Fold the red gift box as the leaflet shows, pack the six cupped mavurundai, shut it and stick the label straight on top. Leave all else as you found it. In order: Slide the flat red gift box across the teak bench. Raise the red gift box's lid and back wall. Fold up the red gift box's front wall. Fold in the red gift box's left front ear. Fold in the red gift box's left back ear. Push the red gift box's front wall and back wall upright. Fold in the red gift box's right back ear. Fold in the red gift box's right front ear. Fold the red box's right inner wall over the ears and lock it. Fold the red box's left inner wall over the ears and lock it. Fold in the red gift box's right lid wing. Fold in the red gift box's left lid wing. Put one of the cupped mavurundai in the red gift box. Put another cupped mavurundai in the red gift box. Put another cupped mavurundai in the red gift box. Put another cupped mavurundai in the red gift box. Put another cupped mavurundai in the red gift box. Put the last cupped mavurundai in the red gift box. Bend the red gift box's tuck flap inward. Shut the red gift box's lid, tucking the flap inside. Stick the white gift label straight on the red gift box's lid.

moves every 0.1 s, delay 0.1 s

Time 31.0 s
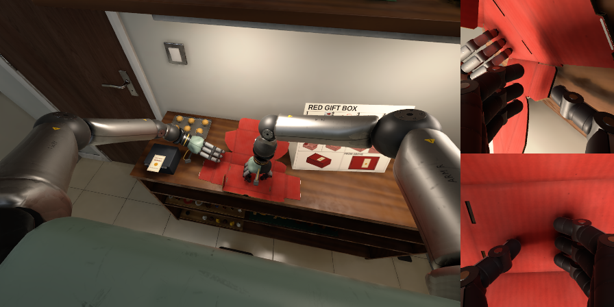C555 R529668337499600502402498518037t500472645i523526647m500527647r477526646e589562306 L490664363587547482477568569030t500525645i523477647m500477647r477477647e404575318 E511555

L497488479499498502500
L498488475498497502500t500499500
Rm500496500 L505490476498497502500
Ri500517503 L513493478497497502500
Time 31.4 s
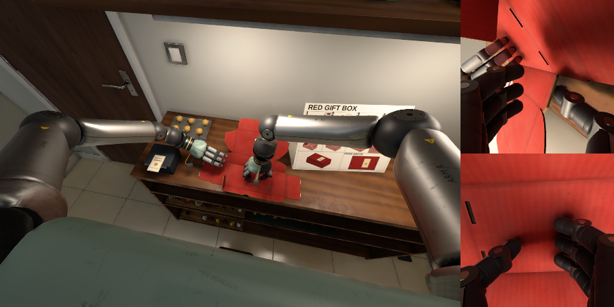C555 R530668338499600502402498518037t500472645i523526647m500527647r477526646e589562306 L492661353586549484474569568031t500526645i523477647m500477647r477477647e396570314 E511555

L520496483497497502500t500498500
Rt500497501i500516503m500495499 L524498489498497503500
L526500495498497503500t500498500
L527503501497497502500e517505510
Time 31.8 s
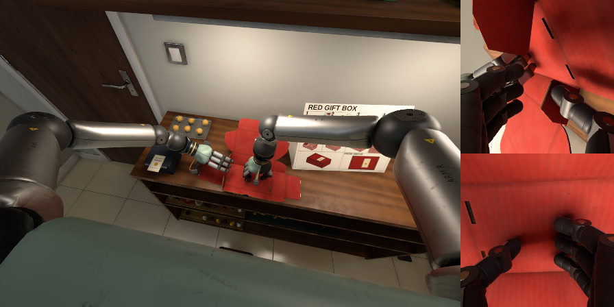C555 R529668338499600502402498518037t500472645i523526647m500527647r477526646e589562306 L499659348585551486469570565030t500525645i523477647m500477647r477477647e396571314 E511555

Rm500499500 L526507506497497502500
Rm500502500 L523509511498497502500
L517508511499498502500
L508504505
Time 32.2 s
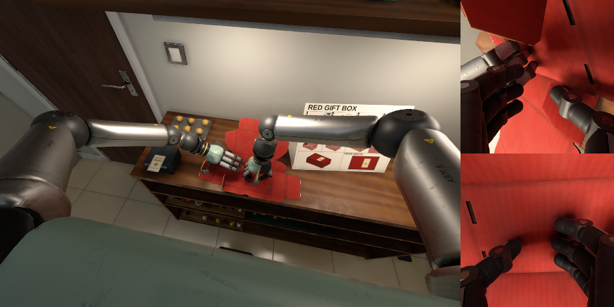C555 R529668338499600502402499518032t500473645i523527646m500523646r477526646e588562306 L509662350584553488463571560029t500524645i523477647m500477647r477477647e403574318 E511555

Ri500514503 L493498499499498500500
Ri500513504 L474491494497497500500t500501500
L461487493491494502500
L454486494483489504500
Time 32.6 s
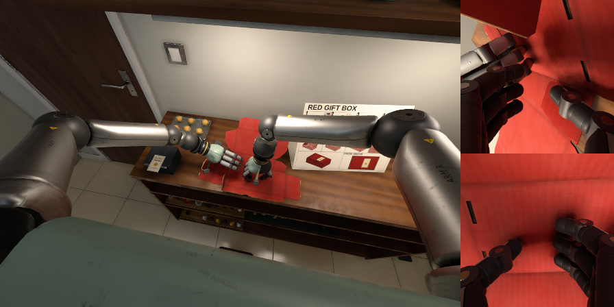C555 R529668338499600502402499518034t500474645i523527646m500525646r477526646e588562306 L506661350584554489461572557028t500523645i523477647m500477647r477477647e401573316 E511555

Ri500513504 L459490498475485506500t500501500
Ri500513504 L470495501471483508500e489490495
Ri500513504 L480500503468482509500e498495500
L486501504467481508500
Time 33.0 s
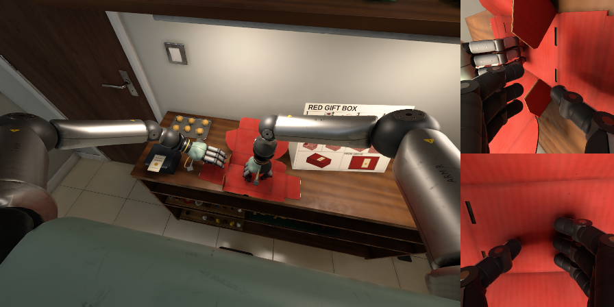C555 R530668338499600502402499518035t500473645i523526646m500525646r477526646e589562306 L489657349581557488446582521029t500524645i523477647m500477647r477477647e391567310 E511555

Ri500512504 L488502503467481508500
L489503503468481509500
L492503503468481509500
L496503502468481509500
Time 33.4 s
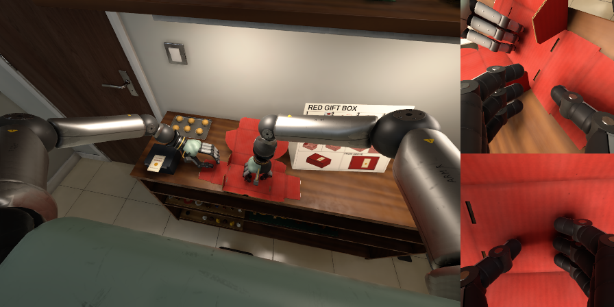C555 R529668338499600502402499518035t500473645i523526646m500525646r477526646e589562306 L483658350578559482439570464030t500524645i523477647m500477647r477477647e391569310 E511555

L500503502469480509500
Ri500512504 L503503502469480510500e511506507
L504504502468480510500
Ri500511504 L504503503468480510500
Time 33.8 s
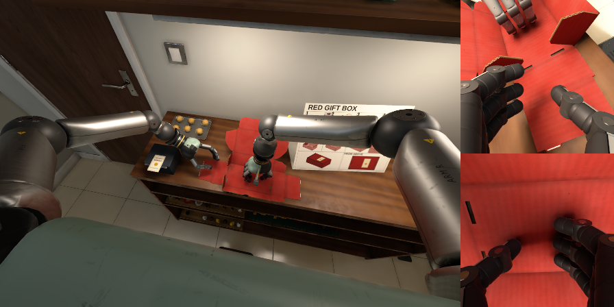C555 R529668338499600502402499518035t500473645i523526646m500525646r477526646e589562306 L481660351577560477449534421030t500524645i523477647m500477647r477477647e394572312 E511555

Rt500497501 L503503501476484508500
L502501500489492504500
hold
Rt500498501
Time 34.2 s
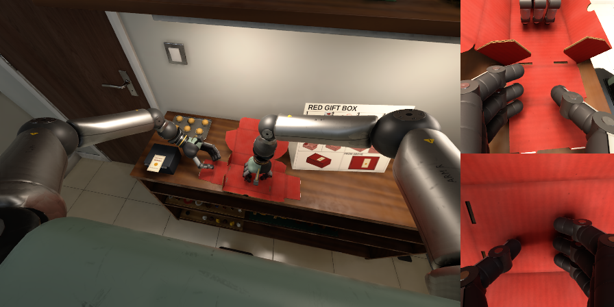C555 R529668338499600502402498518035t500473645i523526646m500525646r477526646e588562306 L482661352576559473467500406030t500524645i523477647m500477647r477477647e397574313 E511555

hold
L501500500
Lt500501500i500499500m500499500r500499500
Ri500511504 Lt500512502i500488502m500488502r500488502
Lt500539501i500461501m500461501r500461501
Ri500510504 Lt500562490i500437491m500437491r500437491
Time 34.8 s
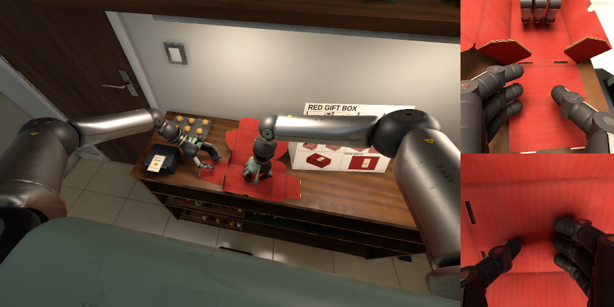C555 R529668338499600502402498518035t500473645i523526647m500525646r477526646e589562306 L482661352576559473467500406033t500526645i523475647m500475647r477475647e397574313 E511555

Lt500564481i500439485m500439485r500439485
Lt500549478i500460484m500460484r500460484
Li500476485m500476485r500476485
Lt500514490
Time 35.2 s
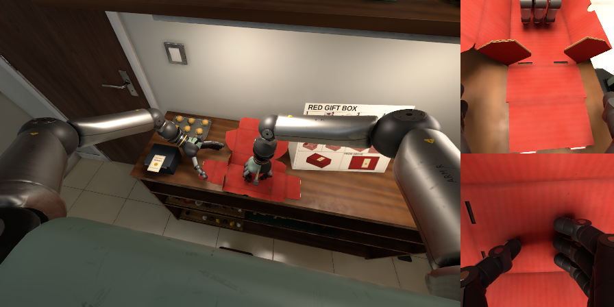C555 R529668338499600502402498518035t500472645i523526647m500525646r477526646e589562306 L482661352576559473467500406126t500588635i523410638m500410638r477410638e397574313 E511555

Rt500499501
Lt500505496
Lt500503497
L503501500t500502498
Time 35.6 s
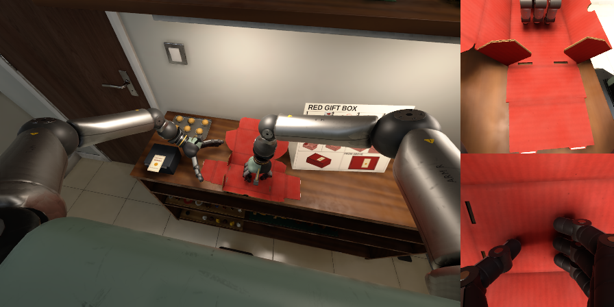C555 R529668338499600502402498518035t500473645i523526647m500525646r477526646e589562306 L482661352576559473467500406126t500601627i523399630m500399630r477399630e397574313 E511555

L510505500500501500500
L520510500500502500500t500501499
L534515495
Ri500509504 L541516488
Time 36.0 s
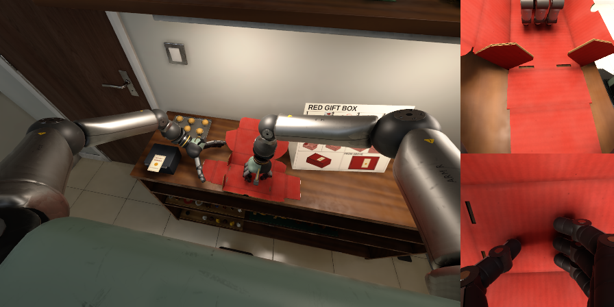C555 R530668338499600502402498518035t500473645i523526647m500525646r477526646e589562306 L487663352576559472466500406126t500602625i523399630m500399630r477399630e401576315 E511555

L529511481501499497500e504513497
L512504479501497493500i500498499
L507501481500493491500
L509499485499490490500i500498499
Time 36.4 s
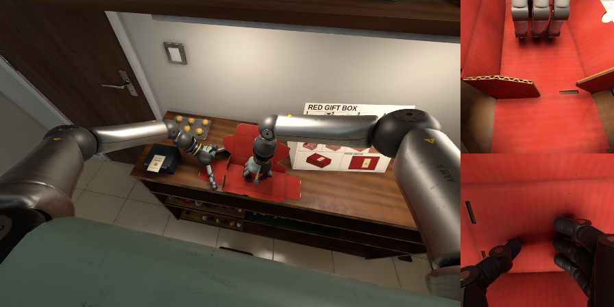C555 R529668338499600502402498518035t500473645i523526647m500525646r477526646e588562306 L498668344580554475469502405126t500602625i523397628m500399630r477399630e400584311 E511555

L507498487499491493500
L504498489499494497500i500502501
L503499493
Li500503502
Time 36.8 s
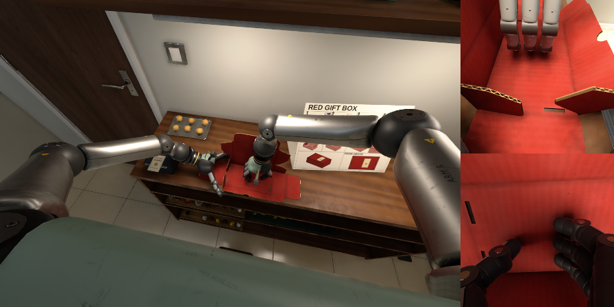C555 R529668338499600502402498518035t500472645i523526647m500525646r477526646e589562306 L501667340587547483480502402126t500602625i523395627m500399630r477399630e396587305 E511555

Ri500509503
hold
Rt500500501 Lt500497503i500503502m500503502r500503502
Rt500500501 Lt500494506i500507504m500507504r500507504
Rt500499500 Lt500490508i500510506m500510506r500510506
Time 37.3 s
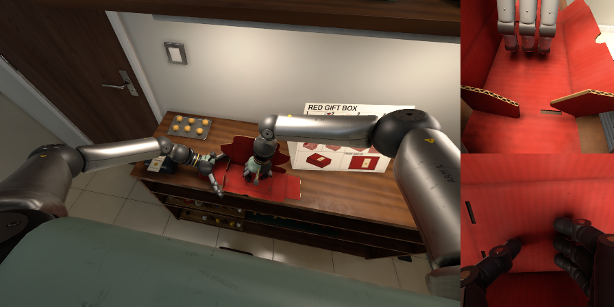C555 R529668338499600502402499518035t500473645i523526647m500525646r477526646e589562306 L501667340587546484481502402126t500602626i523400630m500400630r477400630e395588304 E511555

Rt500499500 Lt500488509i500511507m500511507r500511507
Lt500487510i500511508m500511508r500511508
Lt500489509i500512509m500511508r500511508
Lt500489507i500511507m500512507r500512507
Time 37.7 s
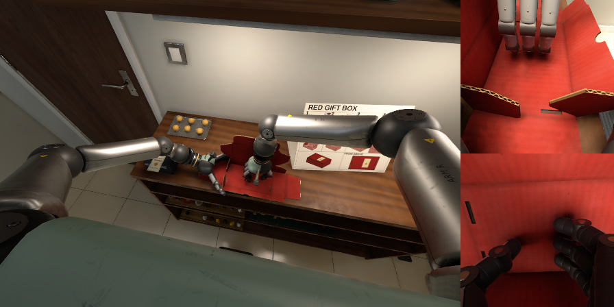C555 R529668338499600502402498518035t500473645i523526647m500525646r477526646e589562306 L501667340587546484481502402126t500590636i523410636m500413639r477413639e395588304 E511555

Lt500502498i500512507m500512507r500512507
Li500503501m500512505r500513505
Rt500500501 L503499497501501500500m500499500r500512504
L503500496r500512502
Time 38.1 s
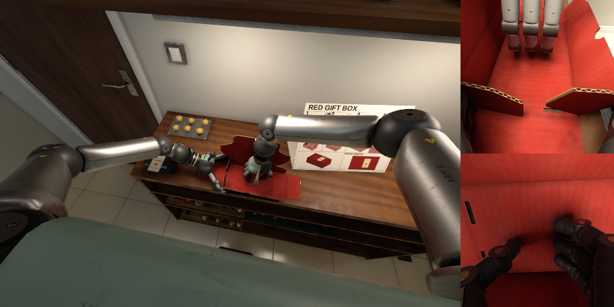C555 R530668337499600502402498518035t500472645i523526647m500525646r477526646e589562306 L500667340587546485481503402126t500588637i523416641m500422644r477423645e395587304 E511555

Ri500508503 Lt500498501i500502501m500501501r500499500
Lt500492505i500505503m500506503r500502502
Lt500487507i500509504m500510504r500505503
Lt500487507i500509505m500510504r500508504
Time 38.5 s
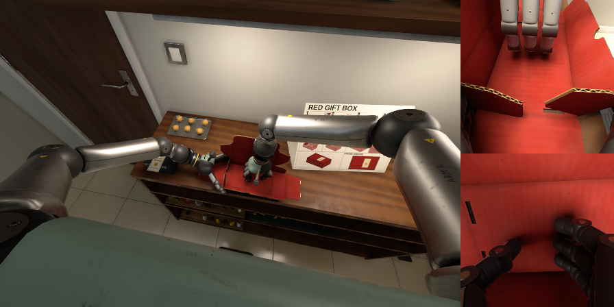C555 R530668337499600502402499518034t500473645i523526646m500525646r477526646e589562306 L500667340588545485481503402126t500585639i523417641m500421644r477423645e395588304 E511555

Lt500489505i500509504m500510504r500508503
L503500496500501501500i500507504m500510504r500509504
Rt500501500 L503500496t500494503i500508504m500511504r500510504
Rt500501500i500507503 L504499496499501500500t500495503i500508504m500511504r500511504
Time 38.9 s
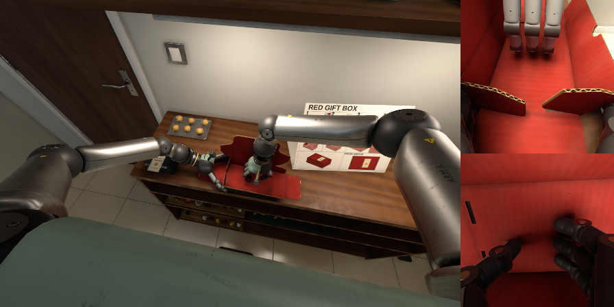C555 R530668337499600502402499518034t500473645i523526646m500525646r477526646e589562306 L500667341588545485482503402126t500576643i523421643m500425646r477426646e395588304 E511555

Rt500501500 L505499497499500500500t500494503i500510504m500512504r500513504
Rt500500501 Lt500492503i500510504m500512503r500513503
Rt500500501 L505500497499501501500t500487505i500512504m500516502r500517502
Rt500500501 L505500497499501500500t500488505
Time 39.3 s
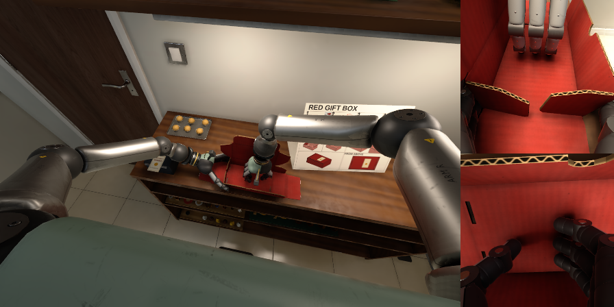C555 R530668337499600502402499517034t500473645i523526646m500525646r477526646e589562306 L501667342588545486483502402125t500573645i523427646m500430648r477430647e395588304 E511555

Rt500501500 L506500496499500500500t500489505i500509503r500515502
Rt500501500 L506500496t500490504i500507502m500511501r500514502
Rt500500499i500506503 L506499497499500501500m500511501r500514502
Rt500501500 L506499498499500500500i500505501
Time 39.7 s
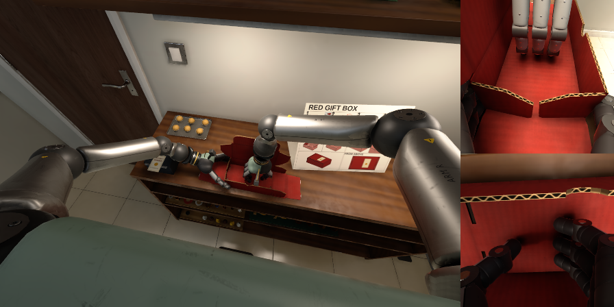C555 R530668337499600502401499517035t500473645i523526646m500525646r477526646e589562306 L501666342589544486483502401117t500570647i523432647m500435647r477434647e396588304 E511555

Rt500501500 L506499498498500500500i500503501
L507499499t500490503
Ri500506504
hold
Rt500501501 L506499498
